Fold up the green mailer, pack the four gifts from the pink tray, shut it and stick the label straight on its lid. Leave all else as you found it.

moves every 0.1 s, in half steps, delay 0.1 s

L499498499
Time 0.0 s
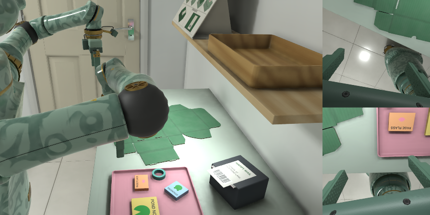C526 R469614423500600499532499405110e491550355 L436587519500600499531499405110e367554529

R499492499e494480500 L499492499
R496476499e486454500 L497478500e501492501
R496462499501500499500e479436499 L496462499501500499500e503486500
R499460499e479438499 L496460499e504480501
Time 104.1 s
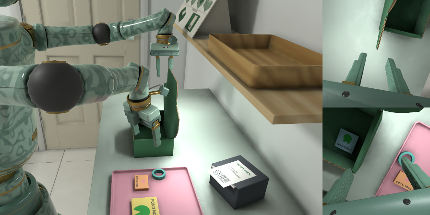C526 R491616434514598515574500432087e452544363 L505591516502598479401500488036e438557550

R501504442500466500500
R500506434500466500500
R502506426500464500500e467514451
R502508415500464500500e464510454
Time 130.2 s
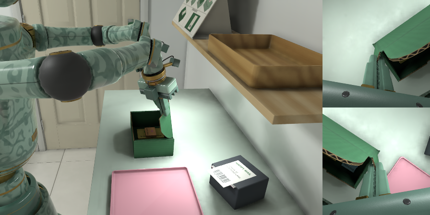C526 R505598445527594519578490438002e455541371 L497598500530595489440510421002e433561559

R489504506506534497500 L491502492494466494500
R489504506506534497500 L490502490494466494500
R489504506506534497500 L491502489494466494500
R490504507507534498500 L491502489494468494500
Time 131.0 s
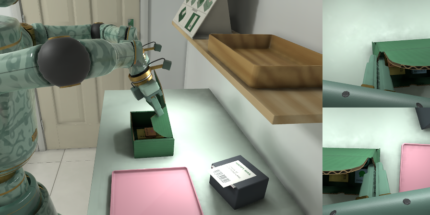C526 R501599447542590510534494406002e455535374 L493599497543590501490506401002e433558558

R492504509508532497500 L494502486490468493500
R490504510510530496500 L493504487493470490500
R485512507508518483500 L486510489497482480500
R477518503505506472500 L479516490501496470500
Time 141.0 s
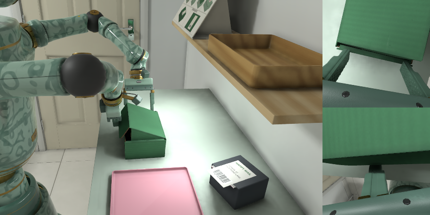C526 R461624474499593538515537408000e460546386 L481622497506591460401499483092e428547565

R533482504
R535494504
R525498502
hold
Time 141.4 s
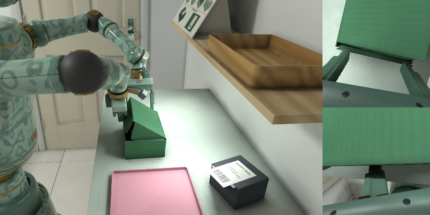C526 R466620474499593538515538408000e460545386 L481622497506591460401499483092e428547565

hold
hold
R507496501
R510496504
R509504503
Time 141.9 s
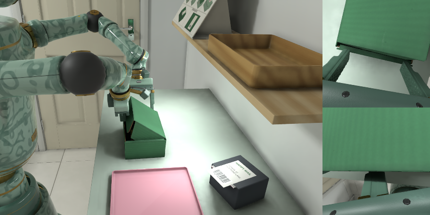C526 R468620475499593538515538408000e460545386 L481622497506591460401499483092e428547565

R506512503 L500524503504500496460
R504516501 L500524503504500496460
R504516501 L501522504507500496460
L507510507507500496460
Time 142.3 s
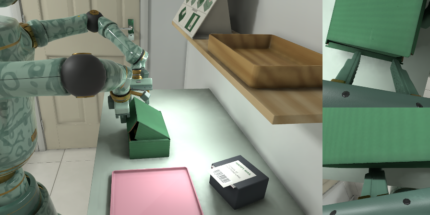C526 R468622475500593538515538409000e460547387 L480622497506591459401498483052e428547565

L509494508504502496460
L511464511504502496480
L513434510e492464500
L511432503e493460496
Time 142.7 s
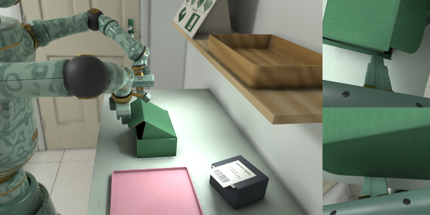C526 R469623475500593538515537408000e460547387 L482617499506592462401500484000e427545565

L511450491501502499500
L512474470
L509492453
L498506456
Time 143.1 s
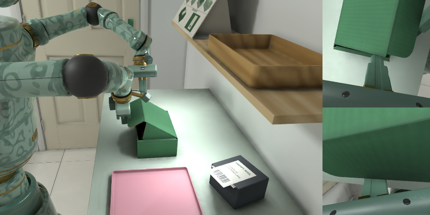C526 R469623475500593538515537408000e460547387 L485608494507592462401501485000e428539563

L490516470
L481528485
R497498500 L479534493
R486486497 L486524497
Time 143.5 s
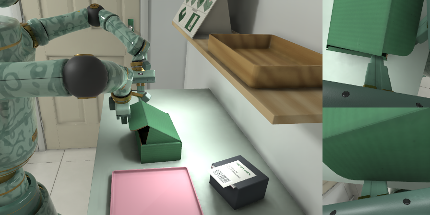C526 R469623475500593538515538408000e460547387 L482612489507592462401501485000e431539559

R473470496 L494510500
R460450495 L494510500
R453434494 L494518500e501502499
R456432494 L494524500
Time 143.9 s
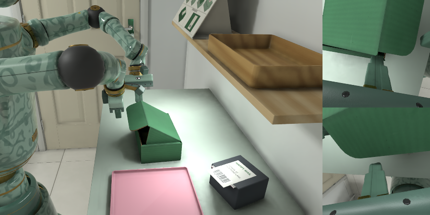C526 R462614474500592538515538409000e459542385 L481616489507592462401501485000e431541560

R463444495 L494524497
R480468497 L494526500
R494490500 L497522500
L499518501
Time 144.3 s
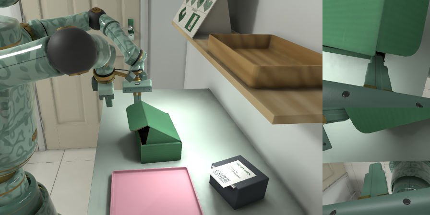C526 R456605473500592538515538409000e456533383 L480622489507592462401501485000e431543559

L499514501
L500516500
hold
hold
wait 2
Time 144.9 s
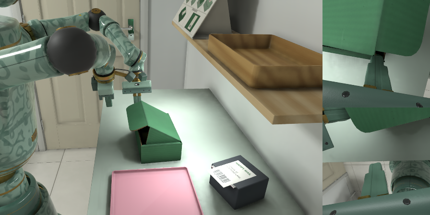C526 R456605473500593538515538409000e456533383 L480622488507592461401502485000e431544560

R503500500
R504500501
hold
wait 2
L500498506
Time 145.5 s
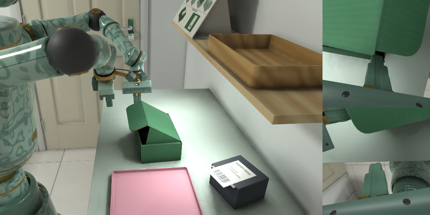C526 R456605473500593538515538409000e456533383 L480622488507592461401502485000e431544560

L502484510
L513480510
L523484511500498500540
L531492511500496500540
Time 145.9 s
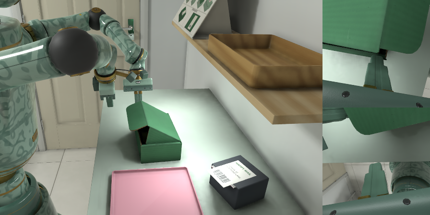C526 R456605473500593538515538408000e456533383 L481619490507592462401501485000e431543560

R503500497 L535496509500496500540
R517492486501498496500 L535498509500498500540
R535484475501496490500 L533500507500498500540e512504481
R555482475501496484500 L524508498500498500525
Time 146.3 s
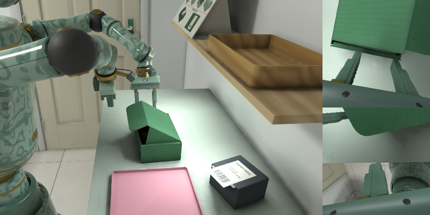C526 R458604472501592538516538409000e456533382 L489618493507592462401501483067e432545558

R569482481503496483500 L514516494
R568488493503498483500 L506518497
R557492505503500486500 L501512499
R531496505 L500510500
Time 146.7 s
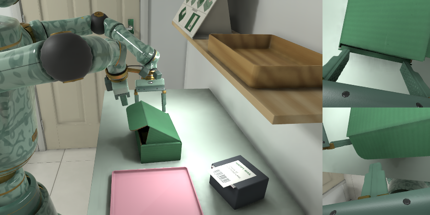C526 R472601468511591540523537410000e455534377 L493621492507592462402500482092e434547556

L499510501
L499510501
hold
hold
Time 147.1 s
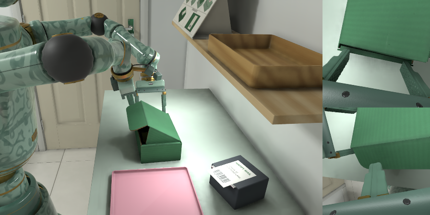C526 R476600469514590541524537410000e455535377 L493622492507592461402500482092e435548555

hold
R500498500
R499504501 L499510501
R489528500499500507500 L499514501
R479556499497500517500e510526510 L499516501
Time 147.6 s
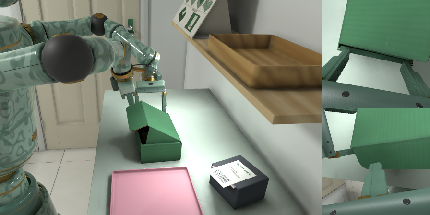C526 R476601469514590541524537410000e456535377 L493622492507592461402499482092e435548555

R479576499496500521500 L499520501
R480584497497500520500 L500522500
R484576496499500513500
R489566497 L499522501
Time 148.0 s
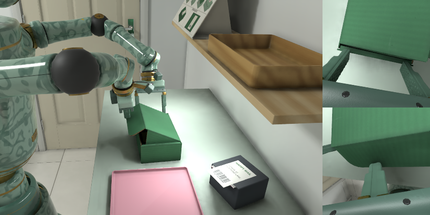C526 R471616469501592539519538409000e458544380 L493622492507591460402499482092e435549556

R494556500499500501500
R497552500
R497548500
R500542500
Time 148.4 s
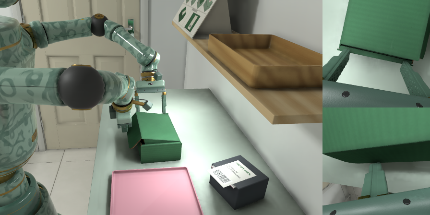C526 R469629468499593538518537409000e460552381 L493622492507591460402499482092e435549556

R511512503
R520480503
R521462504
R521460504
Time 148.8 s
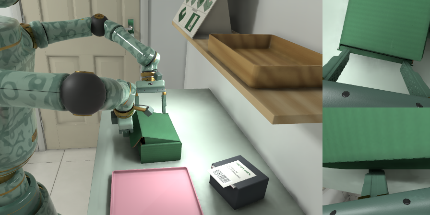C526 R471632469499593538518537409000e460554382 L493622492507591460402499482092e435549556

R520458503
R520458503
R520464503
R521472504
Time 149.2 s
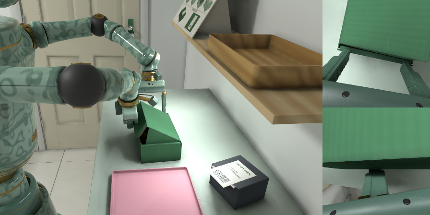C526 R475623469499593538518537409000e459550382 L493622492507591460402499482092e435549556

R527486504
R531496505
R521500504
hold
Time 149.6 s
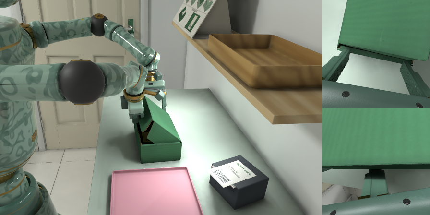C526 R480619470499593538518537409000e460549383 L493622492507591460402499482092e435549556

hold
R504508499
R506516497
R504522499
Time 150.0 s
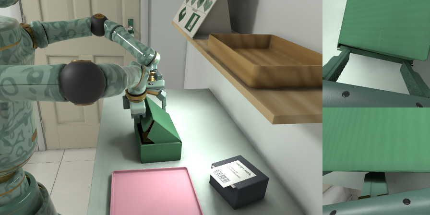C526 R481620470499593538518537409000e460549383 L493622492507591460402499482092e435549556

R504520499e500506503
R503514500e500502503
Re500504500
hold
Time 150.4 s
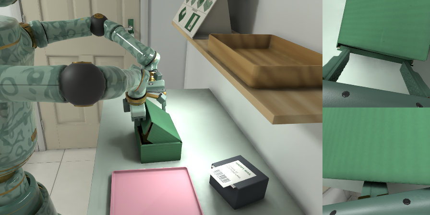C526 R481622470499593538518537409000e460550384 L493622492507591460402499482092e435549556

hold
R503514500 L503506506
R503516500 L506490508
L511468511
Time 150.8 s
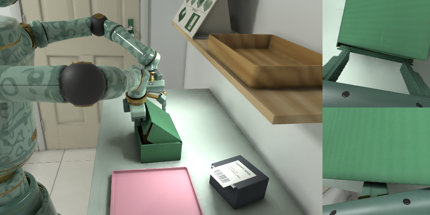C526 R481622470499593538518537409000e460550384 L493622493507592461402499482092e435549556

L513450513503500497460
L514446514501500499460
L514450511500500500460
L513460501500500500460e498476493
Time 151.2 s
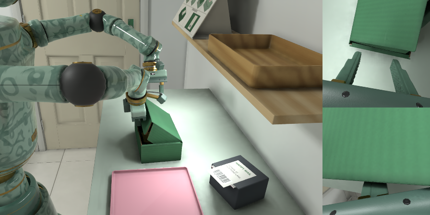C526 R481622470499593538518537409000e460550384 L495611495508592462402501482044e433545556

L511472489500500500460
L511486474500500500485
L509496462
L506504459
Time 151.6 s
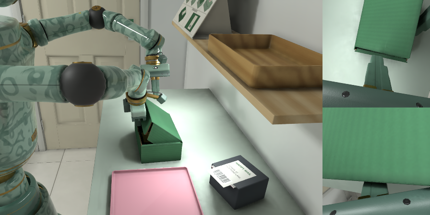C526 R481622470499593538518537409000e460550384 L497606492508592462402501482000e434541554

L502510463
L491520475
L483528486
L480534492
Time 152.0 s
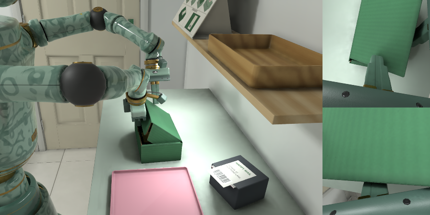C526 R481622470499593538518537409000e460550384 L497608485509592462402502482000e437542549

R499512499 L482540493e499506504
R489500497 L484534493e501508501
R476484496 L494518497e501506501
R462456493 L496512499
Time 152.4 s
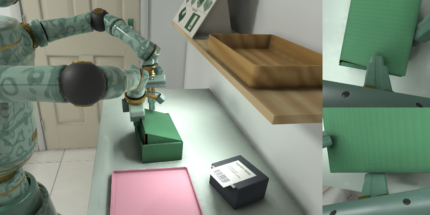C526 R480621470499593538517537409000e460550383 L493614484508592462402501482000e436543550

R452432492 L494518500
R455432492 L493526499
R466446495 L494528500
R480468497 L496528501
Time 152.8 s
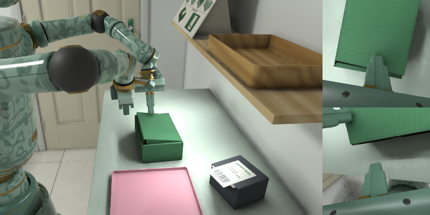C526 R471608468499592538518538409000e457541379 L492618484508592462402501482000e437545550

L496524501
R497498500 L499518501
L499516501
L499518501
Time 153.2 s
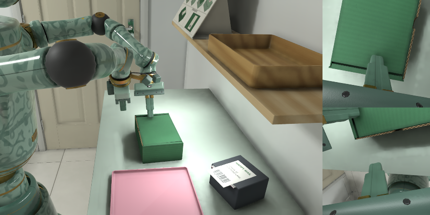C526 R469605468499593538518537409000e456538378 L492621484508592462402501482000e437547551

hold
hold
R518502479494492489510 L500496500
R533504454488484478508 L506474497504500501500
R535502447487480476500 L525448486511500503500
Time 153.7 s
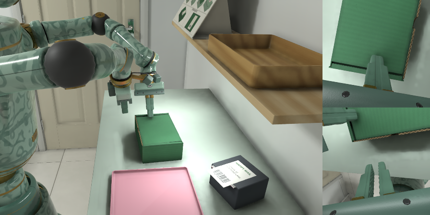C526 R472606464503594535524534409010e456538377 L492621484508592462402501482000e437547551

R533500449486480475500 L545434477518500504500e520462425
R535500447487480473503 L558434469523498503500e527478403
R536502449487480473506 L563436469525498502500e527500389
R536502449486480475500 L558444472524498504500e520518385
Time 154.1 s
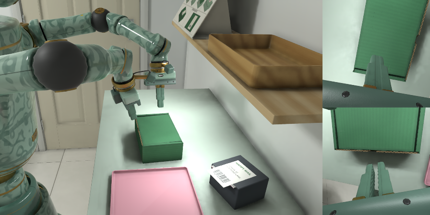C526 R479606453517595528543518412012e454537371 L503607479506597476402501482000e441541537

R536500449486480475503 L545454477518498504500e513528390
R536500449486482475500 L522476488510498501500
R535500450486482475500e485502469
R533498451486480475500e484502471
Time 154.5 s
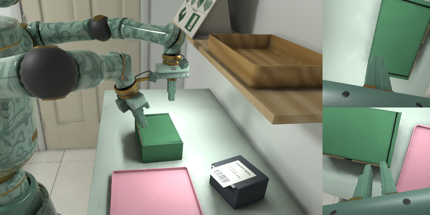C526 R488607441531593521558499418015e451537364 L511599475503599486402500481000e445545515

R535498450487480473506
R535500450487480473500
R535500450486482475503
R535500453486482475500 L500498500
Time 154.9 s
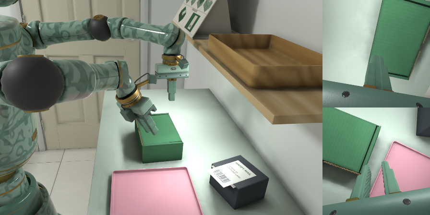C526 R496607430547587518568478430024e447539356 L511599475503599486402501481000e444545515

R535500453486480475503
R533500451487480473500
R533500454487482473503
R533502457486482475500
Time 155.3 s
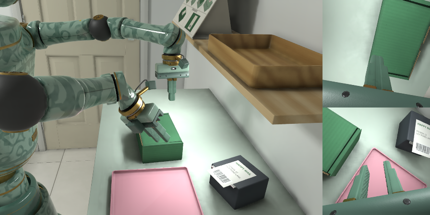C526 R504607420561578518571458444030e442544348 L511599475504599486402501481000e444545515

R533502457486480475504
R533504457487480473500
R533504460487480473504
R531504463487480473500
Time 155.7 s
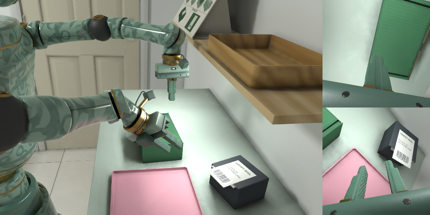C526 R512608410572566520568439460038e437549341 L511599475504599486402501481000e444545515

R531506463487480473504
R531506463487482473500
R532506464487482473505
R531506466487480473500
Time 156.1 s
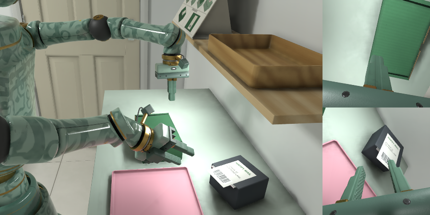C526 R519609402581553526559422477047e432555336 L511599475504599486402501481000e444545515

R529508467488480475504
R528508468487480473500
R528508468487480473505
R528508468487480473500
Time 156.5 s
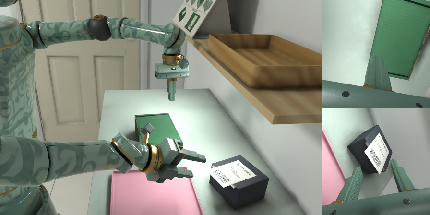C526 R526612395585539535544410493056e429560334 L511599475504599486402501481000e444545515

R528508471487480473504
R522506474488484478500
R517504483490486482500
R514502488491488483500
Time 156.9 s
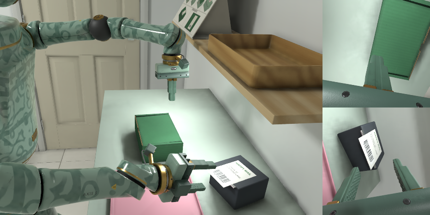C526 R532614389586528543528404507060e426571333 L511599475504599486402501481000e444545515

R511506483494494489500
R504502484
hold
R499496501
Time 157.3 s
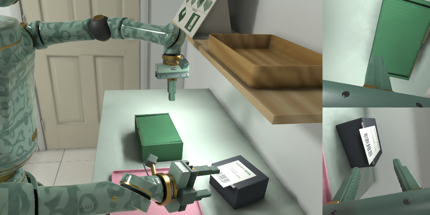C526 R534615386585524546522403511060e423582334 L511599475504599486402501481000e444545515

hold
hold
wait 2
R496496501
hold
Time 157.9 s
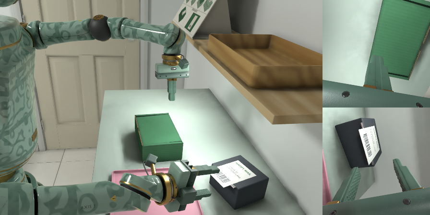C526 R534615386585524546521403511060e423582334 L511599475504599486402501481000e444545515

hold
hold
R500514520499498499484
R503530540499498499471
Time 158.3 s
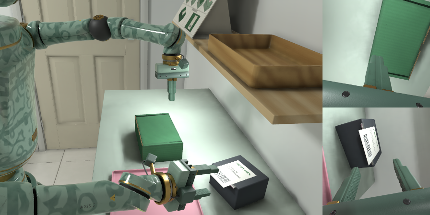C526 R534615387585524546521403511060e423582334 L511599475504599486402501481000e444545515

R509534545500498500500
R516528544
R529516534500498500500
R536504524500498500469
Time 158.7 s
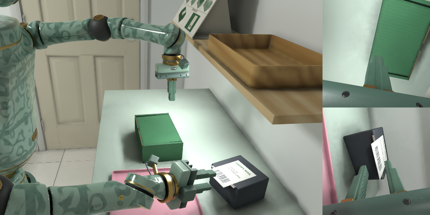C526 R536621396585524548521403512031e427587340 L511599475504599486402501481000e444545515

R523496514
R507492504
R504506501
hold
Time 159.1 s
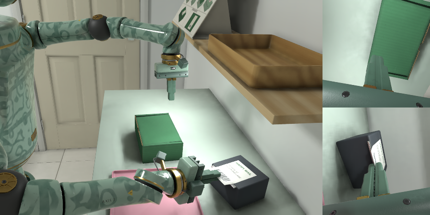C526 R540620399585523548520403511000e431588344 L511599474504599486402501481000e444545515

hold
hold
hold
R507488504
R510468507
